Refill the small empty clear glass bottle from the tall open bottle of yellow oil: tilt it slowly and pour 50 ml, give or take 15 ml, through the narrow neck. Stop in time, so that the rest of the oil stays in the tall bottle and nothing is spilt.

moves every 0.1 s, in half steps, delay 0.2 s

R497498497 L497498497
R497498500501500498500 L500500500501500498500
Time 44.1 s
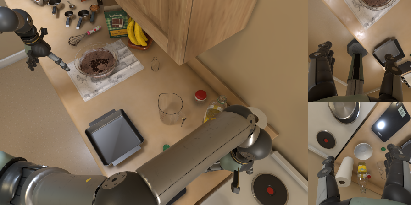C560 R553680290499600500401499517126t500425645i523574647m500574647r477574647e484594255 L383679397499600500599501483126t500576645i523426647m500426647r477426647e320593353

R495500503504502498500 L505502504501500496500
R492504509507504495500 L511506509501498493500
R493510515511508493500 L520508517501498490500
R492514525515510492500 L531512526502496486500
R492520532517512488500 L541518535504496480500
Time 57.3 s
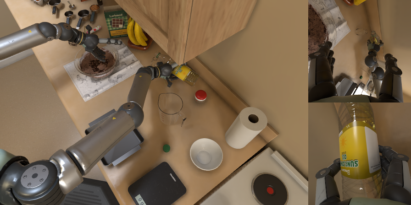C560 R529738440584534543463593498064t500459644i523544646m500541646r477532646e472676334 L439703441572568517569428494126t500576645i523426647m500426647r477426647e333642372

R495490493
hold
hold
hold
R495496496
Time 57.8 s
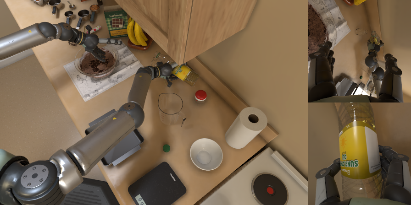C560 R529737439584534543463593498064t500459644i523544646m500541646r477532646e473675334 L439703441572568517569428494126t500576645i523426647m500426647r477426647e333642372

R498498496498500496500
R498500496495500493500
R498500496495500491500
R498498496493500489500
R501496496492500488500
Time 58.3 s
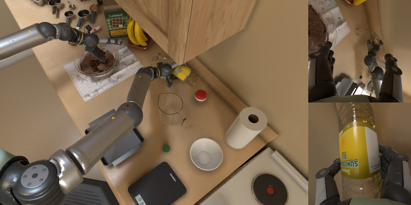C560 R530739440585532542467594496064t500459644i523544646m500541646r477532646e470677336 L439703441572568517569428494126t500576645i523426647m500426647r477426647e333642372

R499492494493502489500t500528494i500480498m500483498r500488498
R497490495495500491500r500487498
R497488495495500493500
R497488495498500496500
hold
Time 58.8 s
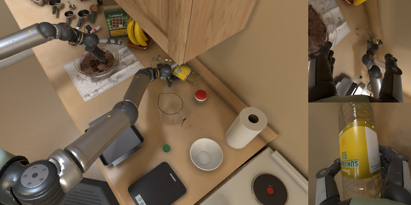C560 R531738440588526540475596491063t500460644i523544646m500541646r477532646e466678338 L439703441572568517569428494126t500576645i523426647m500426647r477426647e333642372

hold
hold
hold
hold
R496494492
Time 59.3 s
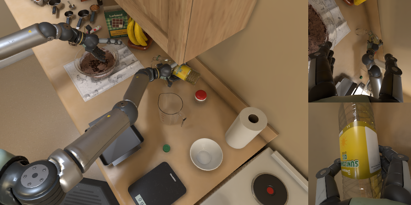C560 R531738440588526540476597491063t500460644i523544646m500541646r477532646e466678338 L439703441572568517569428494126t500576645i523426647m500426647r477426647e333642372

hold
hold
hold
hold
hold
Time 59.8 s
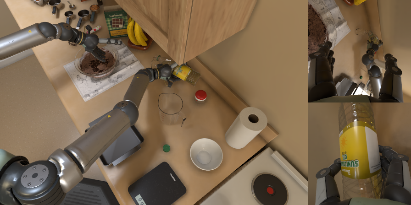C560 R531738439588526540476597491063t500460644i523544646m500541646r477532646e467678337 L439703441572568517569428494126t500576645i523426647m500426647r477426647e333642372

hold
hold
hold
hold
hold
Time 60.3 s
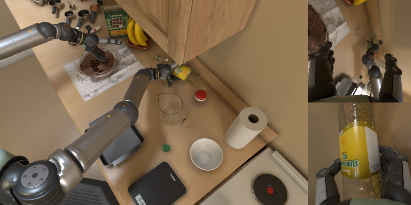C560 R531738439588526540476597491063t500460644i523544646m500541646r477532646e467678337 L439703441572568517569428494126t500576645i523426647m500426647r477426647e333642372

hold
R495490496497500497500
R497486495497500495500
R497484495497500495500
R497486495498500496500
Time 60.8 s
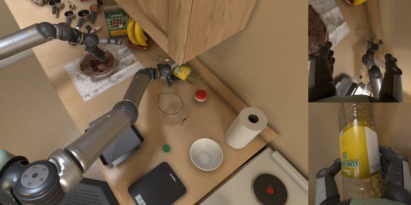C560 R531738439588525540478597489063t500460644i523544646m500541646r477532646e467678338 L439703441572568517569428494126t500576645i523426647m500426647r477426647e333642372

R495486493498500496500
R495486493497500495500
R498486493497500495500
R497486495497500495500
R497486495
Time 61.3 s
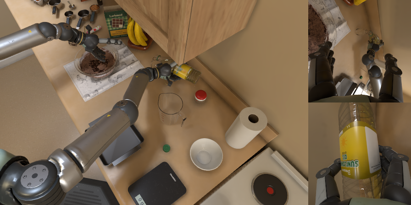C560 R531736439589522539482597487063t500460644i523544646m500541646r477532646e467677338 L439703441572568517569428494126t500576645i523426647m500426647r477426647e333642372

R495486496497500497500
hold
hold
hold
hold
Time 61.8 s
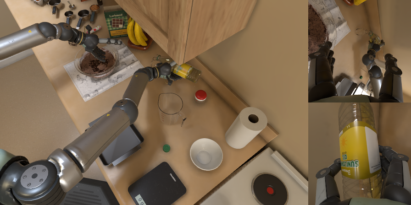C560 R531734439590521539484598485063t500460644i523544646m500541646r477532646e467676338 L439703441572568517569428494126t500576645i523426647m500426647r477426647e333642372

hold
hold
R497492495500500497500
R497490495
R495490493498500499500
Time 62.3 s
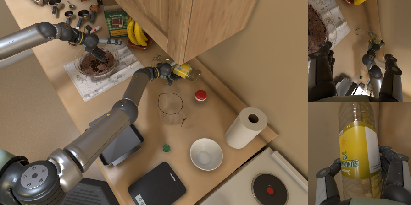C560 R531734439590520539485598485063t500460644i523544646m500541646r477532646e466677338 L439703441572568517569428494126t500576645i523426647m500426647r477426647e333642372

hold
hold
hold
hold
hold
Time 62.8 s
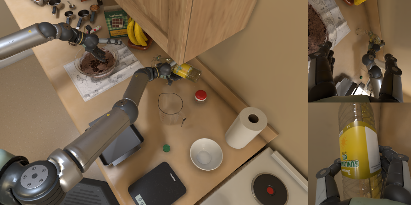C560 R531734439590520539485598485063t500460644i523544646m500541646r477532646e467676338 L439703441572568517569428494126t500576645i523426647m500426647r477426647e333642372

hold
R495492496
R495490496498500499500
hold
hold
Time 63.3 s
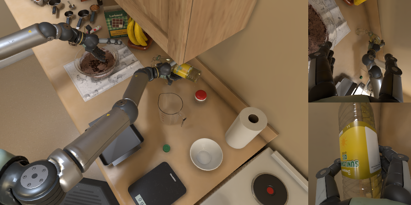C560 R531733439590520539485598484063t500460644i523544646m500541646r477532646e467676338 L439703441572568517569428494126t500576645i523426647m500426647r477426647e333642372

hold
hold
hold
hold
hold
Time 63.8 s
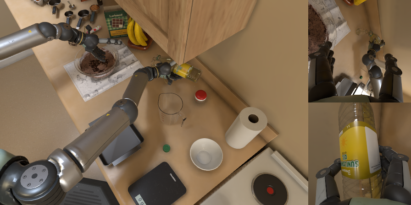C560 R531733439590520539486598484063t500460644i523544646m500541646r477532646e467676338 L439703441572568517569428494126t500576645i523426647m500426647r477426647e333642372

R497494495
hold
hold
hold
hold
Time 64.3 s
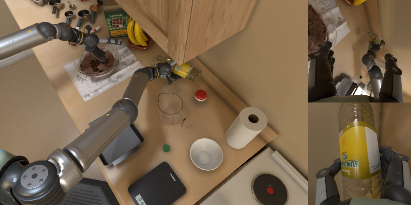C560 R531733439590520539486598484063t500460644i523544646m500541646r477532646e466676338 L439703441572568517569428494126t500576645i523426647m500426647r477426647e333642372

hold
hold
hold
hold
hold
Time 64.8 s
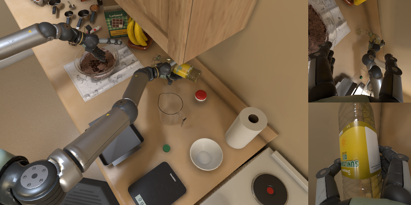C560 R531733439590520539486598484063t500460644i523544646m500541646r477532646e466676338 L439703441572568517569428494126t500576645i523426647m500426647r477426647e333642372

hold
hold
hold
hold
hold
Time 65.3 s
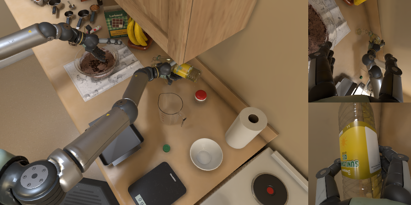C560 R531733439590520539486598484063t500460644i523544646m500541646r477532646e466676338 L439703441572568517569428494126t500576645i523426647m500426647r477426647e333642372

hold
hold
hold
hold
hold
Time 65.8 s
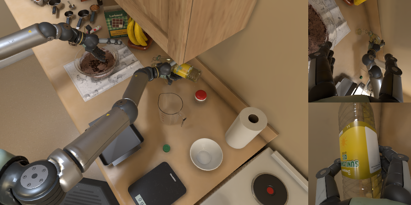C560 R531733439590520539486598484063t500460644i523544646m500541646r477532646e466676338 L439703441572568517569428494126t500576645i523426647m500426647r477426647e333642372

hold
hold
hold
hold
hold
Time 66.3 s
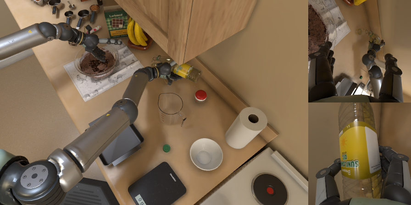C560 R531733439590520539486598484063t500460644i523544646m500541646r477532646e466676338 L439703441572568517569428494126t500576645i523426647m500426647r477426647e333642372

hold
hold
R495500496503500505500
R494510495507500511500
R494518495510500513500
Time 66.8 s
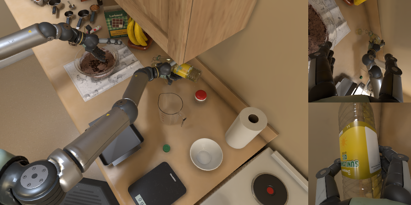C560 R531734439590521539484598485063t500460644i523544646m500541646r477532646e467676338 L439703441572568517569428494126t500576645i523426647m500426647r477426647e333642372

R494520498510500516500
R494516498508500515500
R494508495507500511500
R495498493505500509500
R495486493505500509500
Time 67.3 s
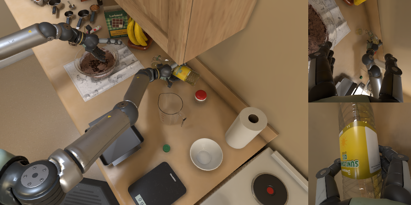C560 R530740439586529541471595494063t500460644i523544646m500541646r477532646e467678337 L439703441572568517569428494126t500576645i523426647m500426647r477426647e333642372

R493466489510502513500
R490450484517506517500
R489436475520508519500
R489430470520510519500
R491426467522510518500
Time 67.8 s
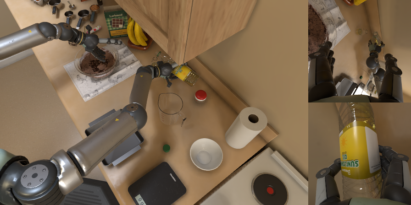C560 R529732437583536542458590506063t500460644i523544646m500541646r477532646e479673330 L439703441572568517569428494126t500576645i523426647m500426647r477426647e333642372

R491426464522512518500
R498434459520512519500
R506442453520512519500
R519454443522512518500
R530466436523512519500
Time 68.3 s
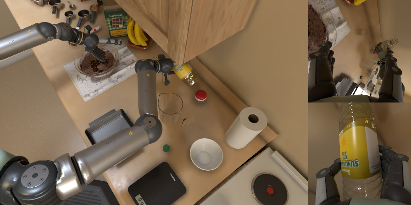C560 R529715427580543541444577529063t500460644i523544646m500541646r477532646e490670316 L439703441572568517569428494126t500576645i523426647m500426647r477426647e333642372

R538472430523514519500
R540474427522512518500e529494441
R540476427522512518500e527488439
R539476428520512519500e526484441
R539480428520512519500e522484440
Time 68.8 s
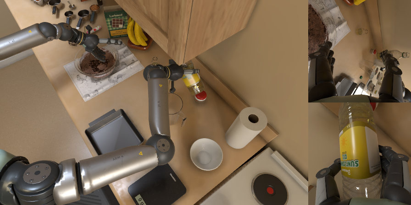C560 R539708409577548542436557551063t500460644i523544646m500541646r477532646e500669297 L439702441572568517569428494126t500576645i523426647m500426647r477426647e333642372

R539482428522512518500 L495498496
R542490428522512518500
R546498426522512521500
R545506428520512519500
R543512427522512518500
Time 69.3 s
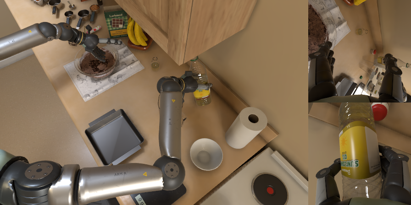C560 R551707390572553545434532568063t500460644i523544646m500541646r477532646e505662278 L439702441572568517569428494126t500576645i523426647m500426647r477426647e333642372

R542516428522512518500
R543518429520510519500
R537524437517508517500
R531532448515508513500
R519544464511506509500
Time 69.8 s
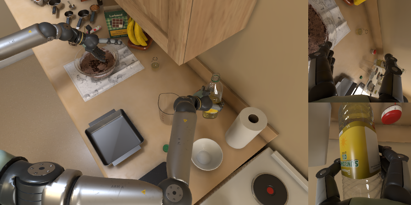C560 R564713371567556548439506579063t500460644i523544646m500541646r477531646e506650261 L439702441572568517569428494126t500576645i523426647m500426647r477426647e333642372

R509552479506504505500
R502556491
R498552496
R497538497
R495528496
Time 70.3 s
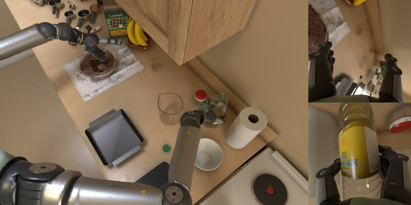C560 R567728366566557549441499581063t500460644i523544646m500541646r477531646e506651260 L439703441572568517569428494126t500576645i523426647m500426647r477426647e333642371

R495514496
R497504497
hold
hold
hold
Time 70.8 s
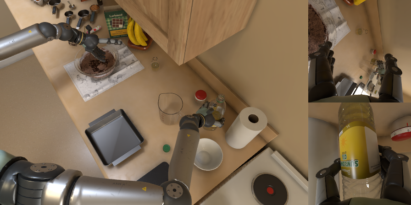C560 R567733366566557549441499581063t500460644i523544646m500541646r477531646e506654262 L439702441572568517569428494126t500576645i523426647m500426647r477426647e333642372

R495494496502500501500
hold
R497496497
R497498497
R497500497t500514498i500490499m500491499r500493499
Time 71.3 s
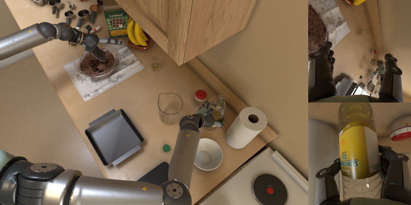C560 R567733366566557549441498581063t500460644i523544646m500541646r477531646e506654262 L439702441572568517569428494126t500576645i523426647m500426647r477426647e333642372

Rt500499500i500500501m500499500r500499500
Ri500501500m500501500r500501500
hold
Rt500501500i500500499m500501500r500501500
Rt500501500i500500499r500501500
